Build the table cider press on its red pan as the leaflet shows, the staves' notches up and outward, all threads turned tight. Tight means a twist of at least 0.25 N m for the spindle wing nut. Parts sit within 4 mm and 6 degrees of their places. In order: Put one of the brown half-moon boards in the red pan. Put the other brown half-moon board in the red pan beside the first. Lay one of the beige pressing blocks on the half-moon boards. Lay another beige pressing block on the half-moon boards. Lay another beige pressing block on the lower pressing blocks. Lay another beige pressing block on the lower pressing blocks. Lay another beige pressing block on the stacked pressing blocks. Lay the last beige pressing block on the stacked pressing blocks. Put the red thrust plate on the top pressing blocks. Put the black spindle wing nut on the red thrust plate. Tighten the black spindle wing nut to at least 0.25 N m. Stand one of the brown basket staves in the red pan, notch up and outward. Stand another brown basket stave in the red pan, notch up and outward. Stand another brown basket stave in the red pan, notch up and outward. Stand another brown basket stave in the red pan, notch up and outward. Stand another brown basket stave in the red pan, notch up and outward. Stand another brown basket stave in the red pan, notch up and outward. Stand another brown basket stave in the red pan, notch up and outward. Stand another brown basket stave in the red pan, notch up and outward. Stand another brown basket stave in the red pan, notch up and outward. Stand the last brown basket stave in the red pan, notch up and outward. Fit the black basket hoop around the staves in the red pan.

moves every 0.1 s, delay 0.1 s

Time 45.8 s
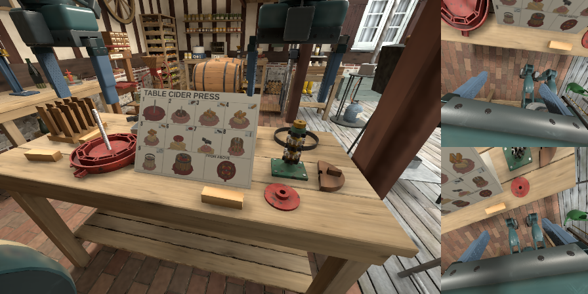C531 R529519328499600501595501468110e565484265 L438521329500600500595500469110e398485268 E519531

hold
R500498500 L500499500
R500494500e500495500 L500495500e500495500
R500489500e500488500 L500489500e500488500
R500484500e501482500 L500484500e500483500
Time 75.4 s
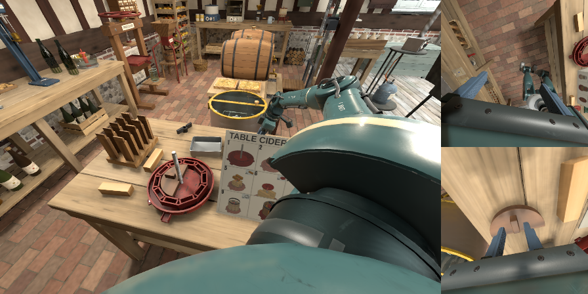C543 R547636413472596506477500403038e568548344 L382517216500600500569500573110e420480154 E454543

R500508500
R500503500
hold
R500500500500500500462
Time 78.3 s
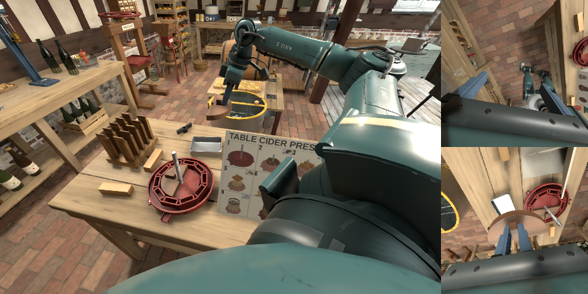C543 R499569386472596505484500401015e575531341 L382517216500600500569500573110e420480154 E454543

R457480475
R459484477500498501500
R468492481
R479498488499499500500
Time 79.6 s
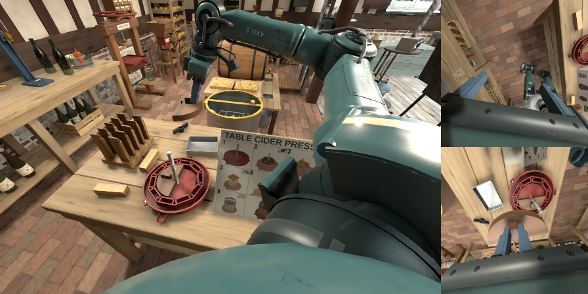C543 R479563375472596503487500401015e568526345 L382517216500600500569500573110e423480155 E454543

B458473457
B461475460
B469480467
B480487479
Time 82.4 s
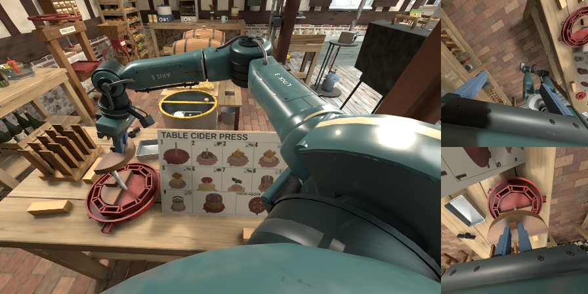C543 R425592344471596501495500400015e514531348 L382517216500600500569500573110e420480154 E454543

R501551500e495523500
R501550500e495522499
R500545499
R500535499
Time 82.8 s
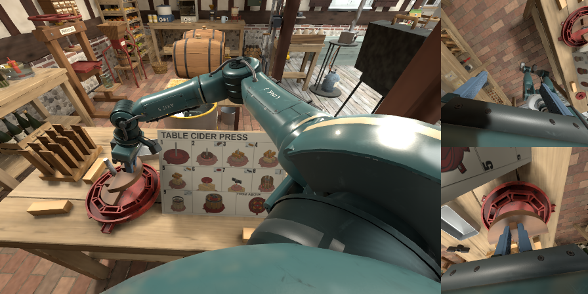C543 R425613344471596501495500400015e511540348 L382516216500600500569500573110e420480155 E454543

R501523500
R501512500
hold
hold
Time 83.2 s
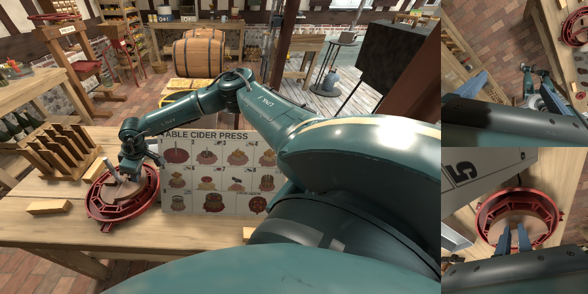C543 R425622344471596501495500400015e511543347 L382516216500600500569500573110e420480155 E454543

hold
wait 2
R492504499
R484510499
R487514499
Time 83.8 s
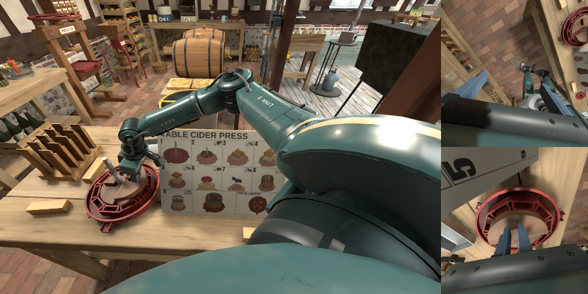C543 R422623344471596501495500400015e507545346 L382516216500600500569500573110e420480155 E454543

R495515500500499501500
R500515500
R501512500
R500507500
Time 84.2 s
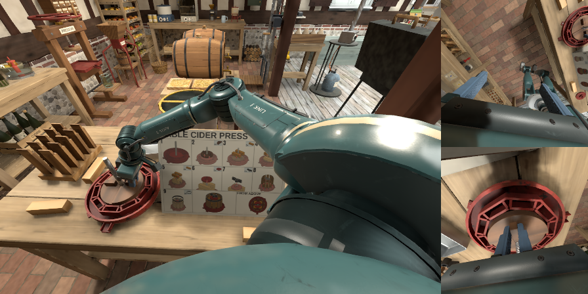C543 R420630344471596501496500400015e505549344 L382516216500600500569500573110e420480155 E454543

hold
hold
hold
R500500500500500500514
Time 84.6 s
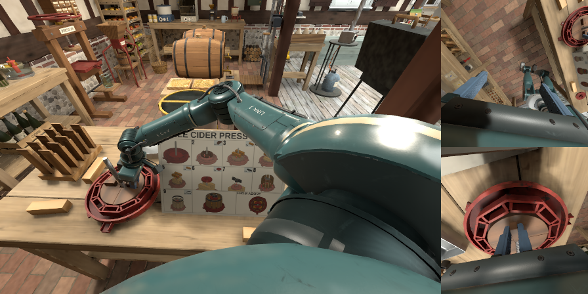C543 R420631344471596501496500400015e505549344 L382516216500600500569500573110e420480155 E454543

hold
hold
hold
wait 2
R500488500
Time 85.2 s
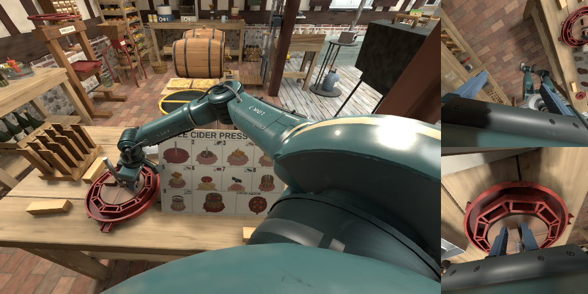C543 R420631344471596501496500400029e505549344 L382516216500600500569500573110e420480155 E454543

R500474500500500500525
R500459501
R500452501
R499446501
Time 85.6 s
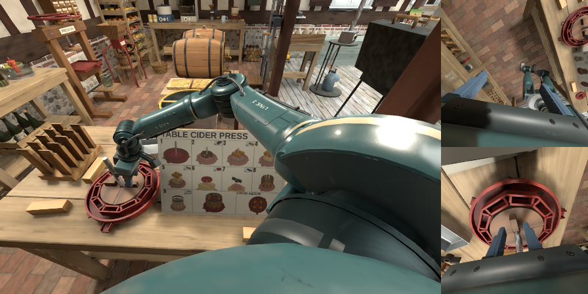C543 R420618344470596501496500400045e508541346 L382516216500600500569500573110e420480155 E454543

R500446500e504470502
R500446500
R500447501500500499500
R501447502
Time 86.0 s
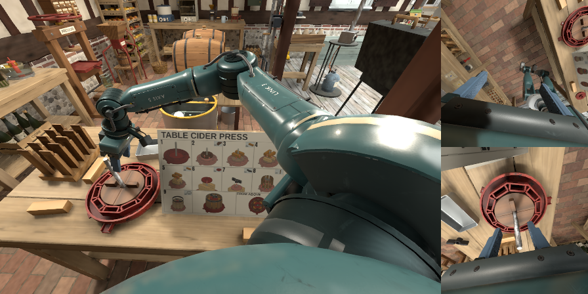C543 R420596344470596501496500400054e510530347 L382517216500600500569500573110e420480154 E454543

R505449504500498499500
R521461511500493499500
R538474518500488498500
R547484522500485497500
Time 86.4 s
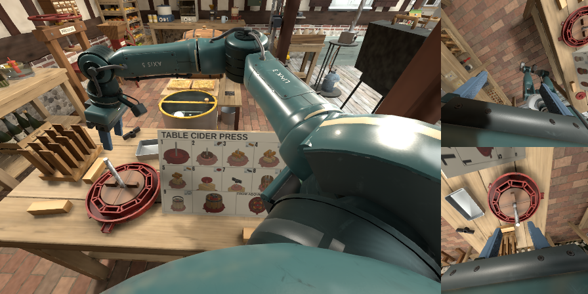C543 R426577347472596499503500400054e519524349 L382517216500600500569500573110e420480155 E454543

R549490522500484497500
R548493522500483497500
R549495523501483496500e536501502
R550496524501484496500e535500500
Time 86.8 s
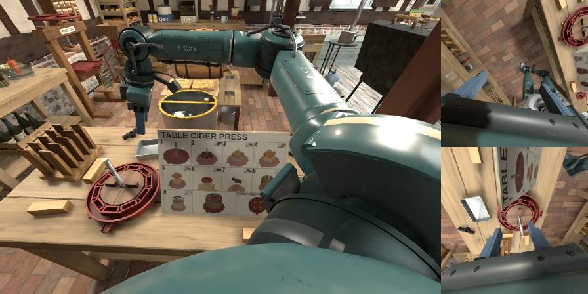C543 R447572357477597493527500404054e536525351 L382516216500600500569500573110e420480154 E454543

R550497523501484497500e536501498
R550498523501483497500
R549498524501483497500
R549499524501484497500
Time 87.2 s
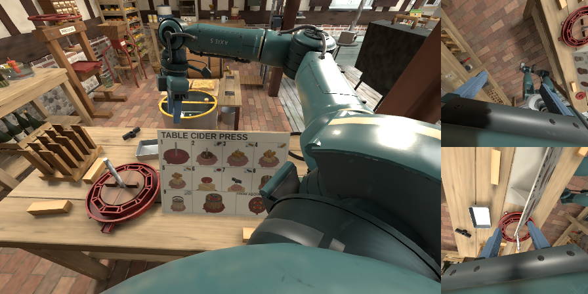C543 R469571367483598490549500413054e551526350 L382516216500600500569500573110e420480154 E454543

R550501524502484497500
R549501524502484497500
R549501524502483497500
R549502524502483497500
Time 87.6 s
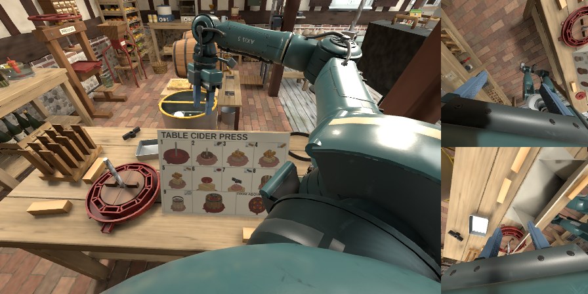C543 R490571377489599490568500427054e562529347 L382516216500600500569500573110e420480154 E454543

R550504524503484497500
R549504524503484498500
R549504525502483498500
R549506525502483498500
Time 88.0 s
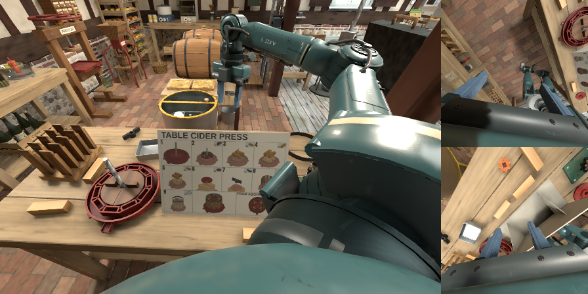C543 R512573387495600491584500446054e571532343 L382516216500600500569500573110e420480154 E454543

R549507525503484498500
R548508524503484499500
R548510524503484499500
R547513524503484499500
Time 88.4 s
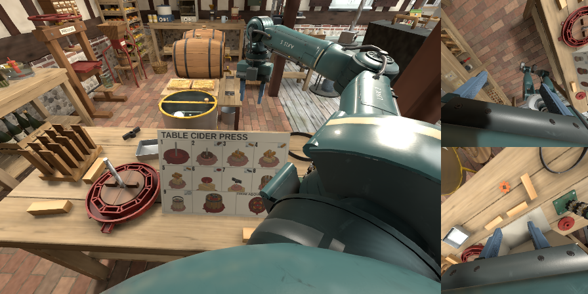C543 R533576398498600494595500468054e577534340 L382516216500600500569500573110e420480154 E454543

R545517523503484499500
R540525520503486499500
R531535516503489500500
R517545509502494500500
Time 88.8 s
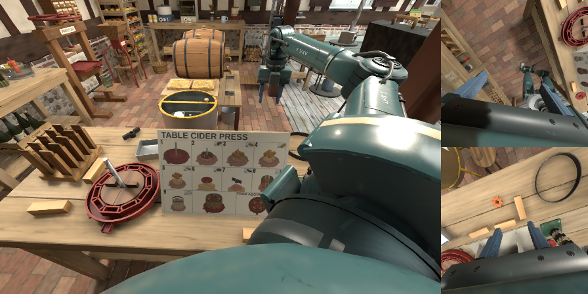C543 R551585407500600498599499488054e580536339 L382516216500600500569500573110e420480154 E454543

R506551502
R500554499500500500500e496503503 Le499500500
R500554499
R500552500
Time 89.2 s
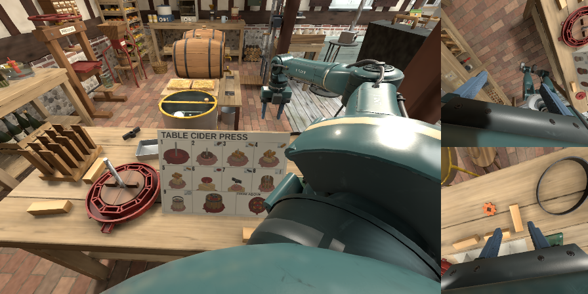C543 R554607408501600499600499492054e578538340 L382517216500600500569500573110e420480154 E454543

R500550499
R500538499
R500525499
R500512499
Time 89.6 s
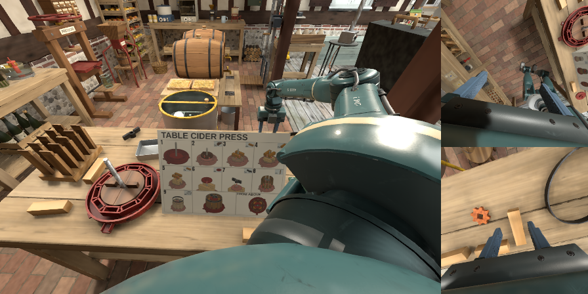C543 R554626408501600499600499492054e573542342 L382517216500600500569500573110e420480154 E454543

hold
hold
hold
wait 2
R500508501500500501500
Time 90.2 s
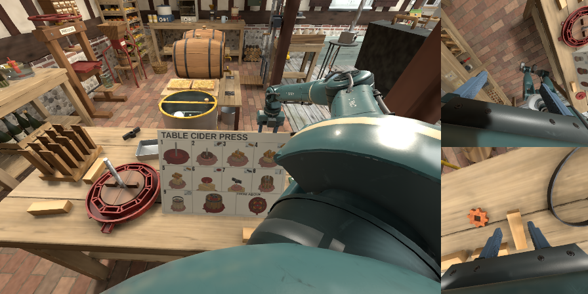C543 R554628408501600500600499492054e573542342 L382517216500600500569500573110e420480154 E454543

R501517501
R501524500
R501525500
R500521500
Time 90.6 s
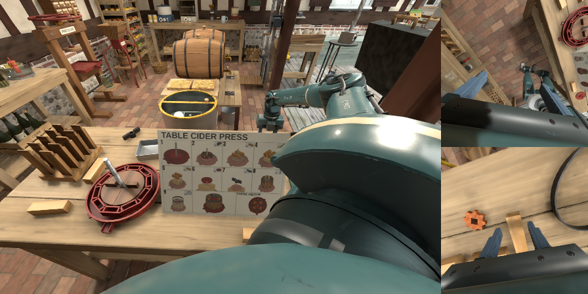C543 R555635408500600500600500492054e569546344 L382517216500600500569500573110e420480154 E454543

R500514500
R500507500
hold
hold
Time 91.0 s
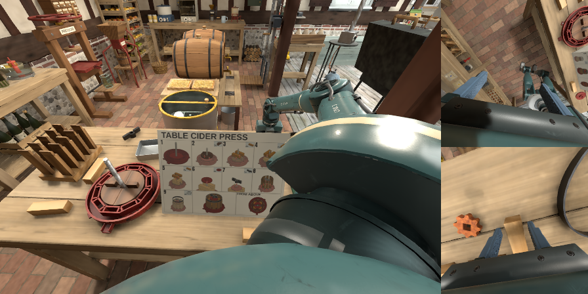C543 R555641408500600500600500492054e567548345 L382517216500600500569500573110e420480154 E454543

R499500500500500501460
R500500500500500500460
R500500500500500500460
R500500500500500500460
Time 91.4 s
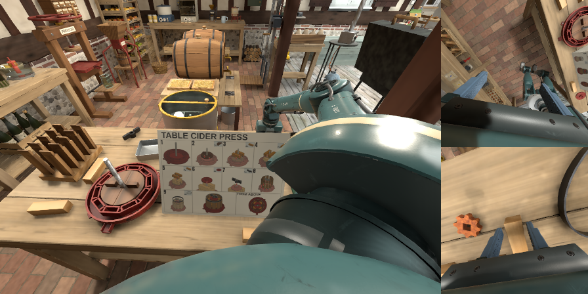C543 R555641408500600500600500492041e567548345 L382517216500600500569500573110e420480154 E454543

R500500500500500500464
hold
hold
hold
R500487500
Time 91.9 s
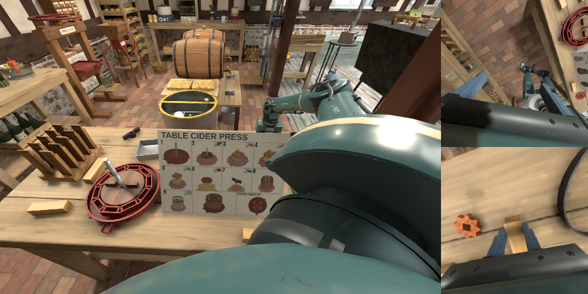C543 R555641408500600500600500492034e567548345 L382517216500600500569500573110e420480154 E454543

R500473501
R500458501
R500449500
R500445500
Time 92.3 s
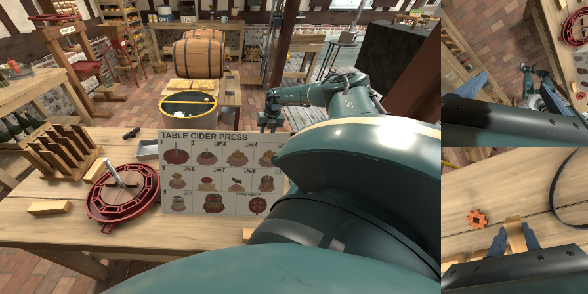C543 R555625409500600500600500492034e574542342 L382517216500600500569500573110e420480154 E454543

R500444501
R500444501
R500445500
R500444500
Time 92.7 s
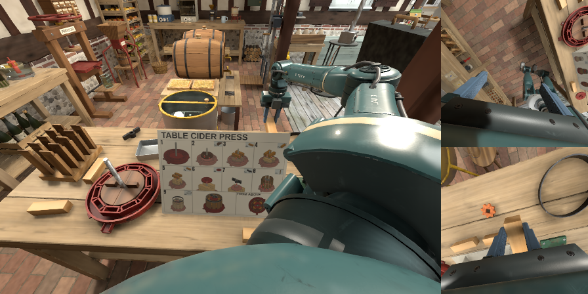C543 R555601408499600500600501492034e580538338 L382517216500600500569500573110e420480154 E454543

R500444501
R498445500500500499500
R493449497500502499500
R478460489500507500500e497490501 Le500500500
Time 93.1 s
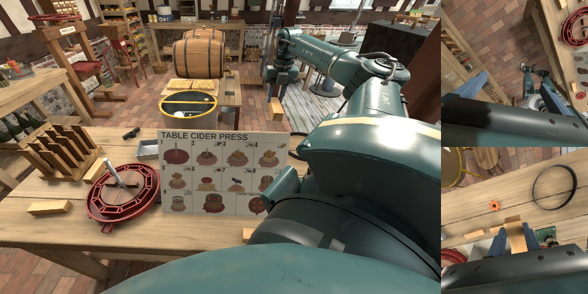C543 R554577408500600500600500490034e579535339 L382517216500600500569500573110e420480154 E454543

R464472480500511500500
R456481475500514499500
R453487474500515500500
R452491474500515500500
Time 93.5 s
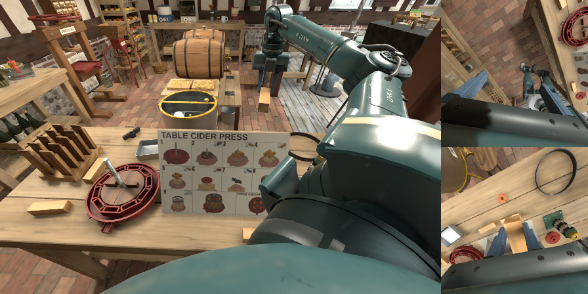C543 R536568398500600500596500471034e578532339 L382517216500600500569500573110e420480154 E454543

R451493473499515500500
R451494473499516501500
R452495473500516501500
R452496473500516500500
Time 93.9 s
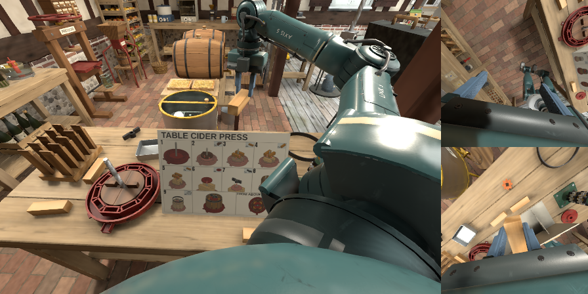C543 R515565387500600500587500450034e572530342 L382517216500600500569500573110e420480154 E454543

R451496473499515500500e476489510
R451497473499515500500e475488509
R452497473500516501500e473489509
R452499473500516500500e469491509
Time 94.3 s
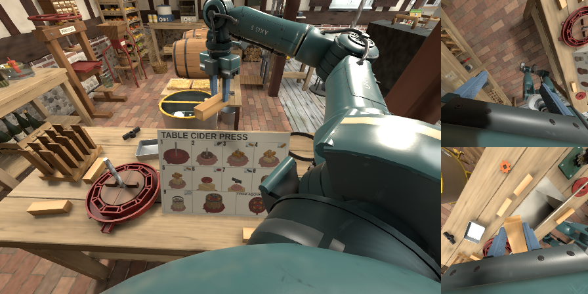C543 R494563375500600500573500432034e561526347 L382517216500600500569500573110e420480154 E454543

R452500474500516500500e466491508
R452500474500516500500e465490506
R452500474500516501500
R452500473500516501500
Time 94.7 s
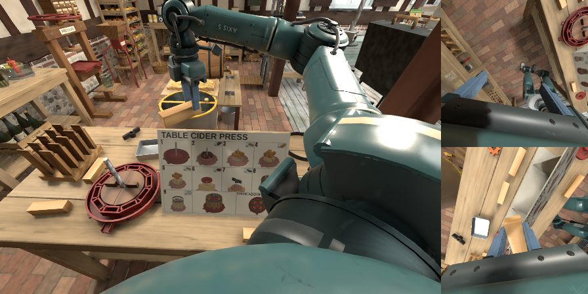C543 R473563364500600500555500417034e546521349 L382516216500600500569500573110e420480154 E454543

R452502473500516500500
R452503473500515500500
R451503474500515501500
R451504474500516501500
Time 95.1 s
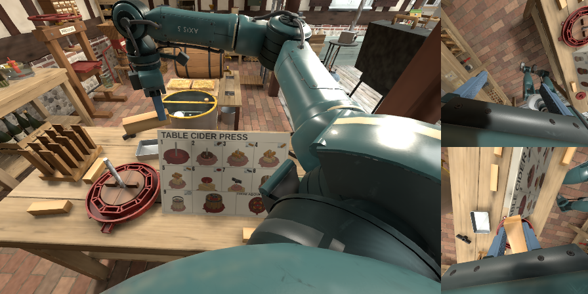C543 R452565352500600500535500406034e526519349 L382517216500600500569500573110e420480154 E454543

R452505474500516500500
R452507474500515500500e454496486
R452509473500515501500
R454512474501515501500
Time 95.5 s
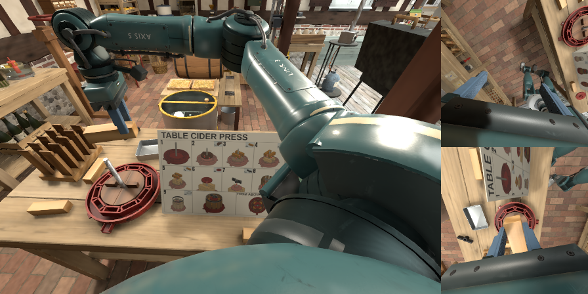C543 R431568341500600499512499401034e506518343 L382517216500600500569500573110e420480154 E454543

R457518476501514500500
R468530482500510500500
R481543489500506501500
R493551496
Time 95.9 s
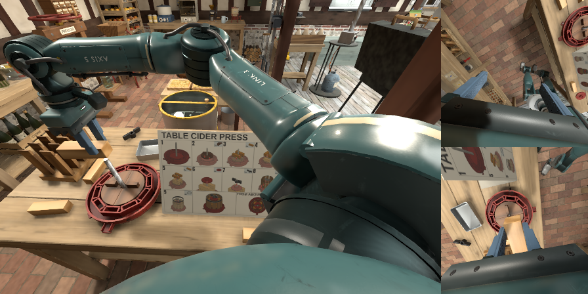C543 R417580333501600500496500400034e492524337 L382517216500600500569500573110e420480154 E454543

R499554499
R500555500
R500555500
R500553499
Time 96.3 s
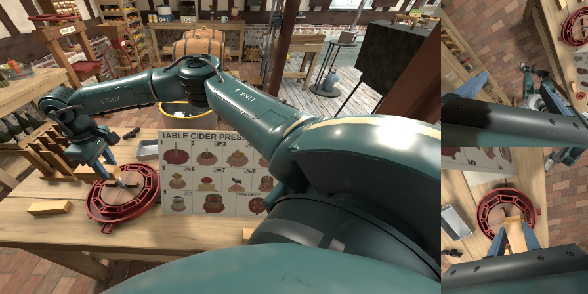C543 R417604333500600500496500400034e490536337 L382517216500600500569500573110e420480154 E454543

R501549500
R501538500
R500526500
R500513500
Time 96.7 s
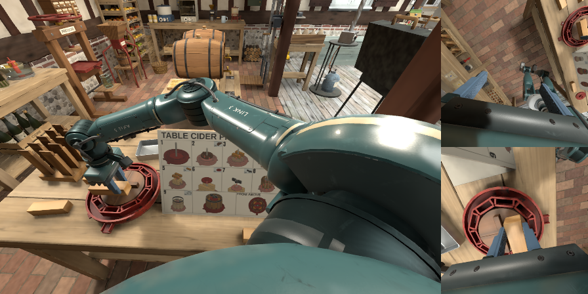C543 R417621333500600500496500400034e489545335 L382517216500600500569500573110e420480154 E454543

R500504500499500500500
hold
hold
hold
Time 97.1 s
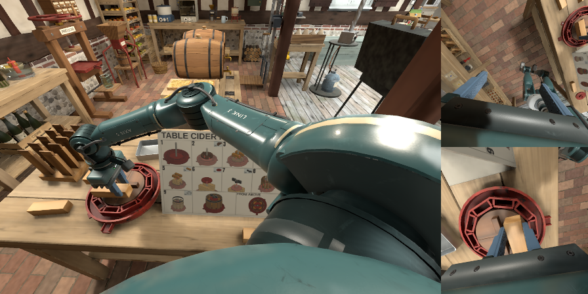C543 R417623333500600499496499400034e489546335 L382517216500600500569500573110e420480154 E454543

hold
hold
R499498500
hold
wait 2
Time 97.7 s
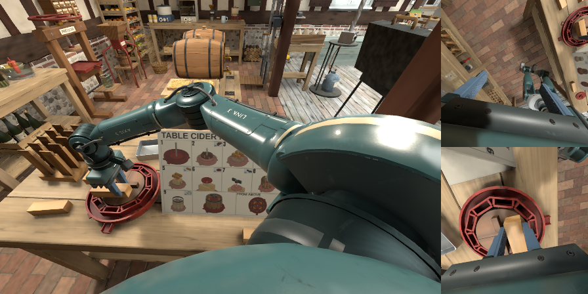C543 R417622333500600499496499400034e488546335 L382517216500600500569500573110e420480154 E454543

R501507504501501501500
R502514508
R502516507501501501500
R500512503
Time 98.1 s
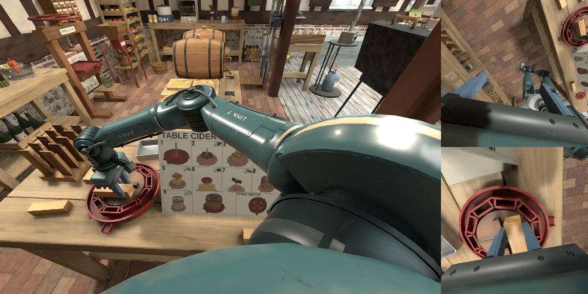C543 R417627335499600500495500400034e489548335 L382517216500600500569500573110e420480154 E454543

R500507500
hold
hold
R500500500500500500511
hold
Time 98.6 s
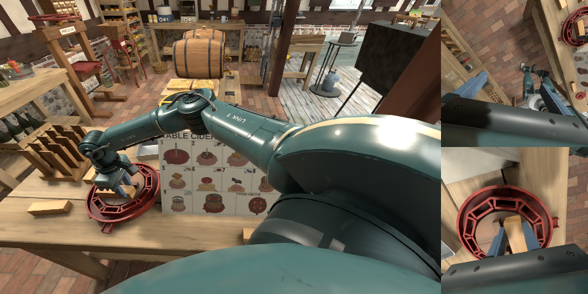C543 R417628335499600501495501400034e489549335 L382517216500600500569500573110e420480154 E454543

hold
hold
hold
hold
R500488500
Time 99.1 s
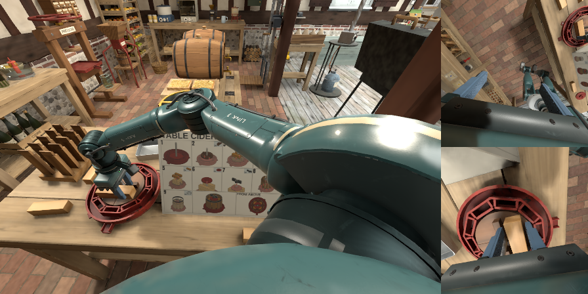C543 R417628335499600501495501400045e489549334 L382517216500600500569500573110e420480154 E454543

R500474500500500500509
R500460501e503474506
R501452500
R500447500
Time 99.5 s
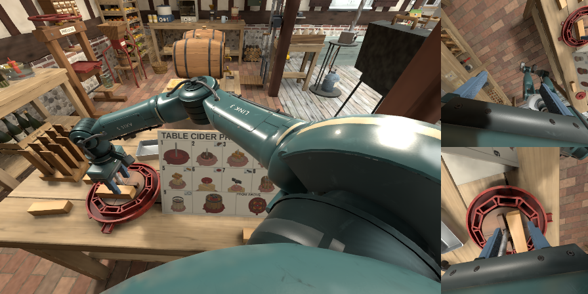C543 R417613335499600501495501400054e491540337 L382517216500600500569500573110e420481154 E454543

R500446500
R500446501500500499500
R501447501500501499500
R505450505500507499500
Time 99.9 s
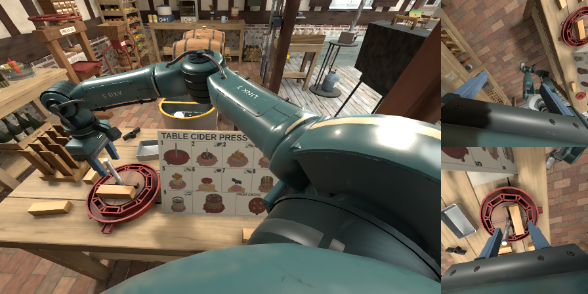C543 R417590335499600501494501400054e493529338 L382517216500600500569500573110e420481154 E454543

R511455510500516500500
R517468515500525500500
R521480518500531500500
R522488520500534500500
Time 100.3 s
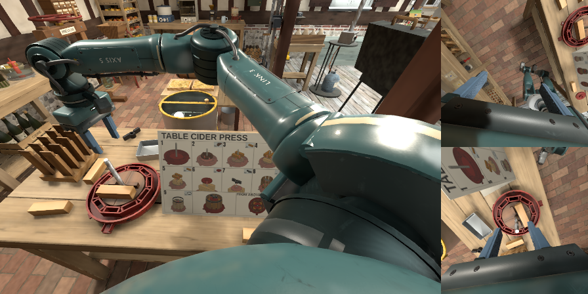C543 R424575341499600501461501408054e499521341 L382517216500600500569500573110e420481154 E454543

R522491521500535500500
R523493520500535499500
R523495520500534499500
R523496520500534500500
